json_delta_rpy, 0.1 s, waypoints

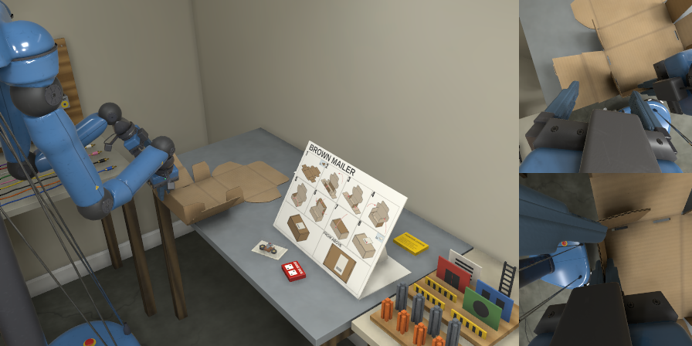R 439 44 844, 0 31 -95, 100 0 0, 7. L 460 145 943, 48 -10 -87, -47 -87 -16, 94. Base. Camera -143 -1490 1803, 47 73 -49, 82 -57 -6

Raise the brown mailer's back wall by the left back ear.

{"right": {"position": {"x": 0.3, "y": -0.5, "z": 0.4}, "rotation": {"roll": 0.0, "pitch": 0.0, "yaw": -0.1}, "grip": 0.00}, "left": {"position": {"x": 75.9, "y": -5.2, "z": -3.8}, "rotation": {"roll": 12.7, "pitch": 10.0, "yaw": -25.1}}, "base": {"forward": 0.2, "left": -0.1, "turn_left": 0.0}}
